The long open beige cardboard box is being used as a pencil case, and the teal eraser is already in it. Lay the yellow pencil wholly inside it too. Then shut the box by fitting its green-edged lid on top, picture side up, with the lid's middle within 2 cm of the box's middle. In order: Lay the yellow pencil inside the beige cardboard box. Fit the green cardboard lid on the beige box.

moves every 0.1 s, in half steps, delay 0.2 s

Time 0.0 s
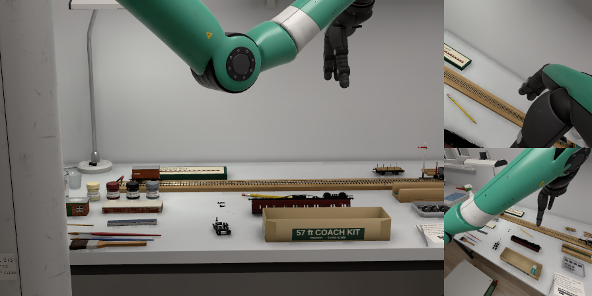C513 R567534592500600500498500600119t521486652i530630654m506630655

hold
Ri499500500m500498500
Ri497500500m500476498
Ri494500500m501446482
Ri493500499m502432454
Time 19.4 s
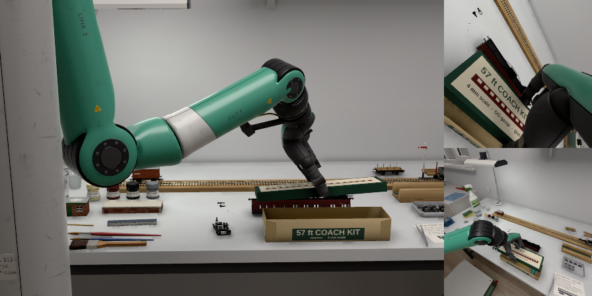C513 R552587557548587489499513599051t521509653i521606655m509556579

hold
R502508500
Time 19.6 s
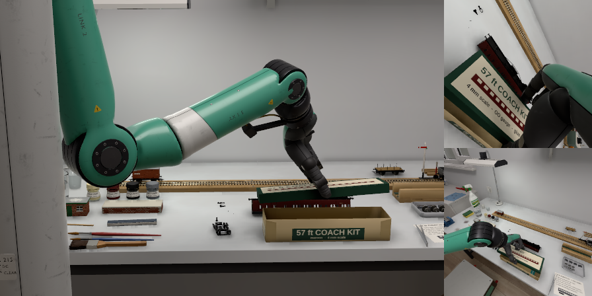C513 R553588556548587489499513599051t521509653i521606655m509556579

R502516500
R502518498500500498500
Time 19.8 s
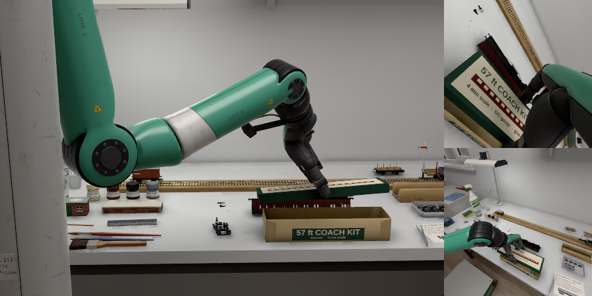C513 R553588556548587489499513599051t521509653i521606655m509556579

R504518498
R502518498
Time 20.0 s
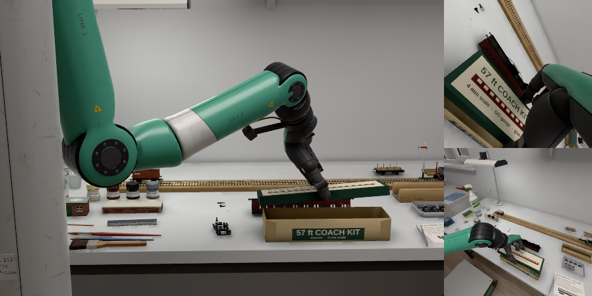C513 R553590556548587489499513599051t521509653i521606655m509556579

R502516498
R502512498
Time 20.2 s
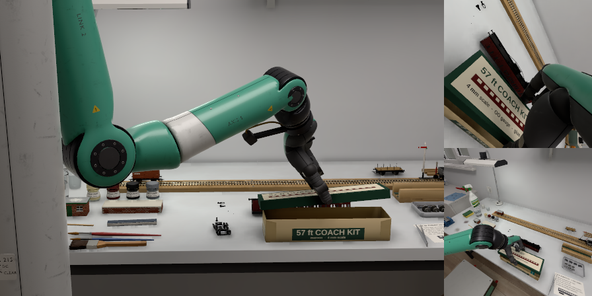C513 R553592556548587489499513599051t521509653i521606655m509556579

R502510498
R504506494
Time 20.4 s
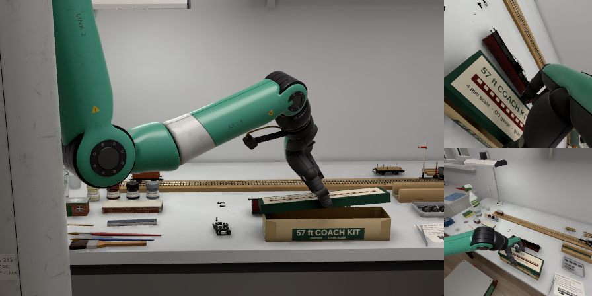C513 R554593556548587489499513599051t521509653i521606655m509556579

R507502492
R508500495502500500500
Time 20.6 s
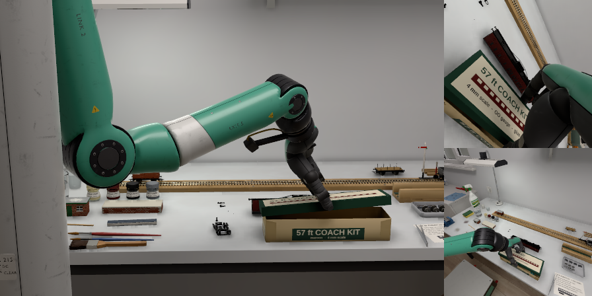C513 R554594556548587489499513599051t521509653i521606655m509556579

R506500494504500500500
R504504494510498501500
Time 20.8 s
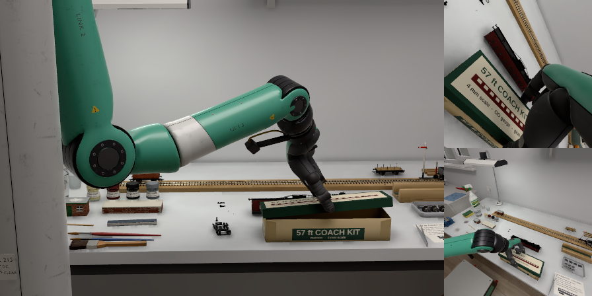C513 R555595555548587489499513599051t521509653i521606655m509556579

R502508494514498499500
R500512494516498499500
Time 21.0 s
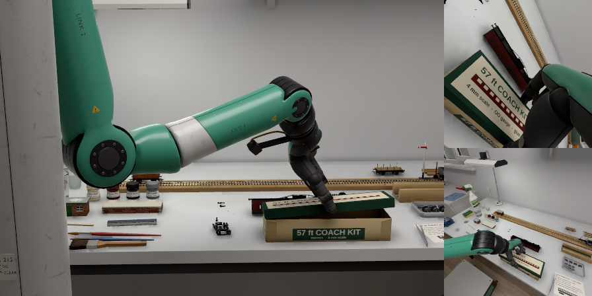C513 R556595554548587490499512599051t521509653i521606655m509556579

R500514494516500501500
R500512498510500501500
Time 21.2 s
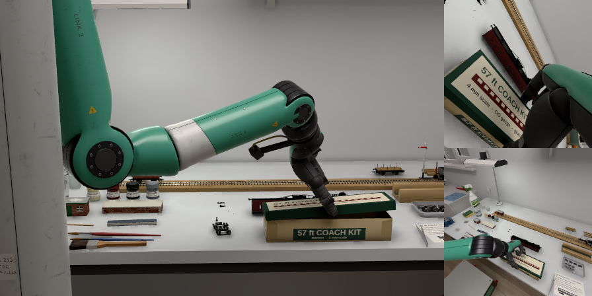C513 R556596554548587495498506600051t521509653i521606655m509556579

R500512500
R502510502500500504500
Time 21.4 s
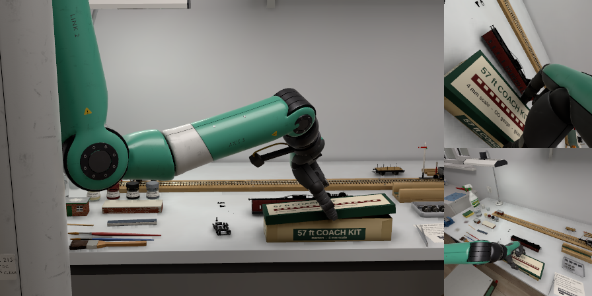C513 R556598554548588501498500600051t521509653i521606655m509556579

R502510500499500508500
R502510500501500508500
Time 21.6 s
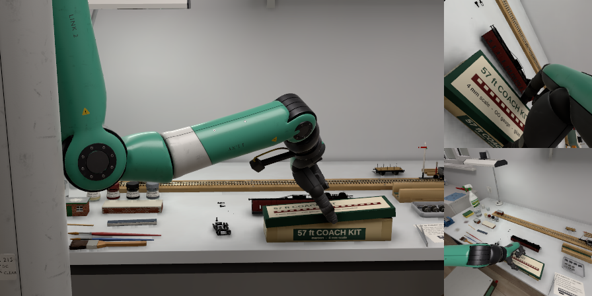C513 R556599554548588502498499600051t521509653i521606655m509556579

R502510500501500510500
hold
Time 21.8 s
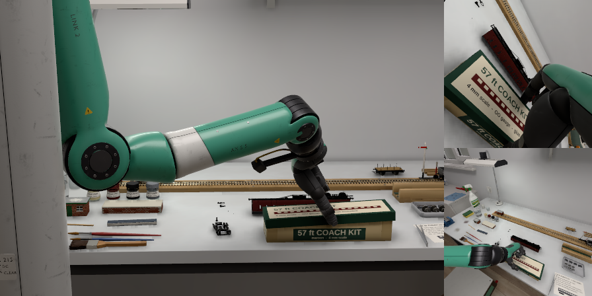C513 R556600554545589502498499600051t521509653i521606655m509556579

hold
hold
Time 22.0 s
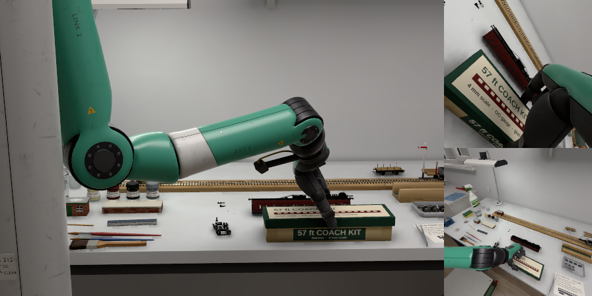C513 R556602554542591503498498600051t521509653i521606655m509556579

hold
Rt500505500i500496500
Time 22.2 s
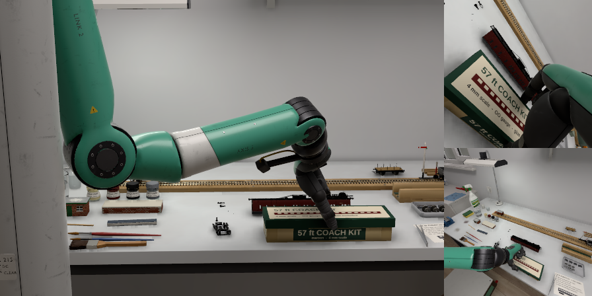C513 R556602554541591502498498600052t521509653i521607654m509556579

Rt500501500i500499500
Rt500499500i500501500
Rt500498500i500501500
Rt500498500i500502500
Rt500497500i500503500
Rt500493500i500507500m500499505
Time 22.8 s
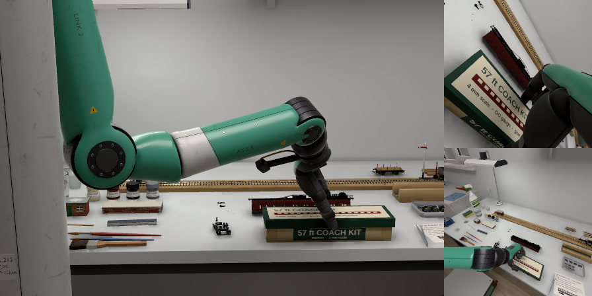C513 R556602554541591502498498600054t521507653i521608654m509556579

Rm500498509
R500500500m500499510
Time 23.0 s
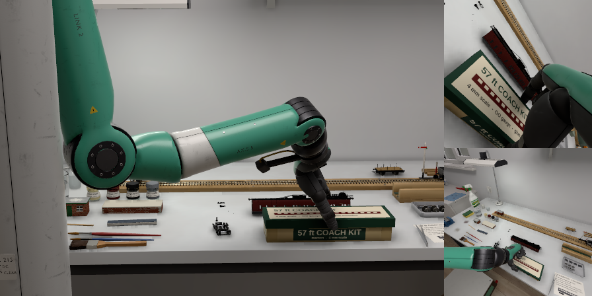C513 R556602554541591502498498600057t521506653i521610655m509556579

Rm500500508
R500492500t500497500i500502500m500500506
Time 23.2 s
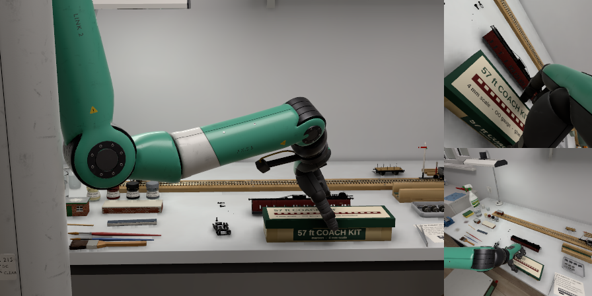C513 R556602554541591502498498600063t521501653i521615655m509554585

R500476500
R494456500t500496500i500505500
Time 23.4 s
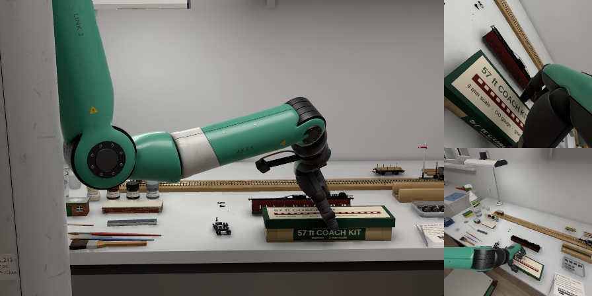C513 R556602554541591502498498600064t521500653i521615655m509554590

R484436501t501491500i501508500
R474426500i501508499
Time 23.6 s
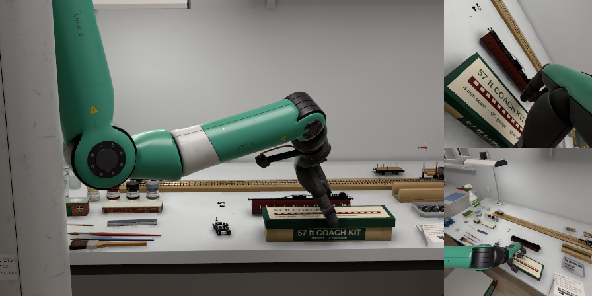C513 R556598554541591502498498600067t521498653i521617654m509554592

R464428497i501505499
R464440499
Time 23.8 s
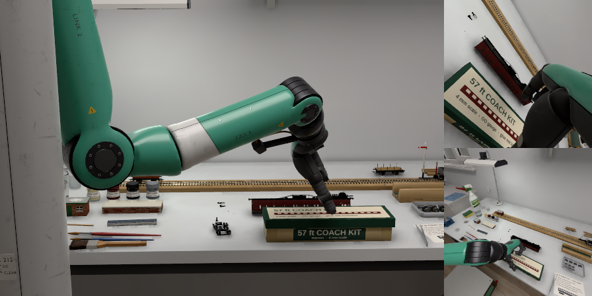C513 R554590554541591503498498600076t521492653i521624654m509554592

R472460500
R484478499
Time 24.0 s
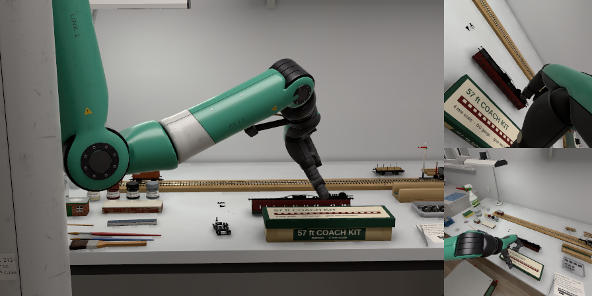C513 R549582553542591503498498600078t522489653i522622655m509554592

R494490500
hold
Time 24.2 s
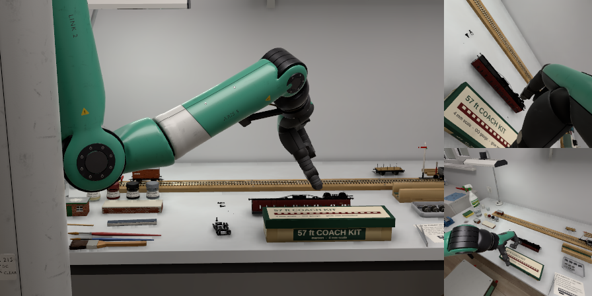C513 R547579553541591502498498600078t522489653i522622655m509554592

hold
hold
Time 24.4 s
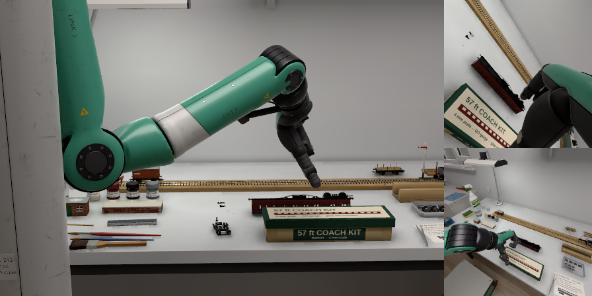C513 R546578553541591502498498600078t522489653i522622655m509554592

hold
hold
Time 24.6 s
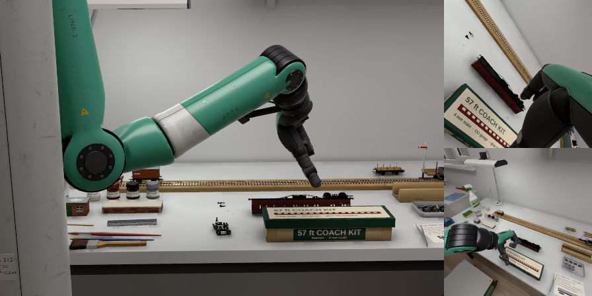C513 R546578553541591502498498600078t522489653i522622655m509554592

hold
hold
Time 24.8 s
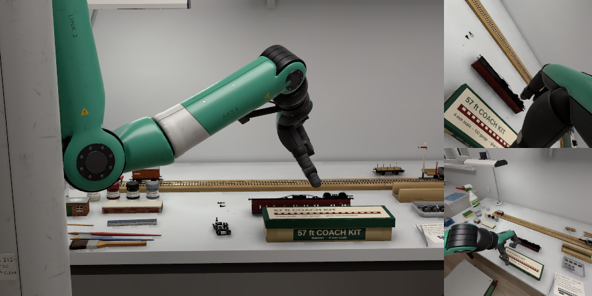C513 R546578553541591502498498600078t522489653i522622655m509554592

hold
hold
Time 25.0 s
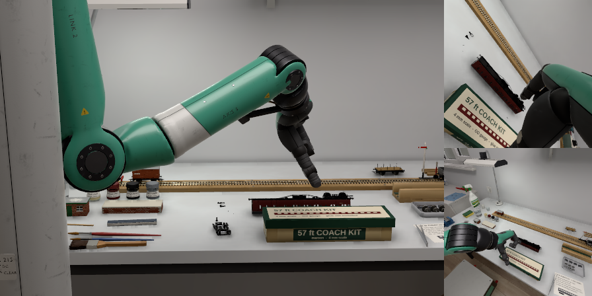C513 R546578553541591502498498600078t522489653i522622655m509554592

done
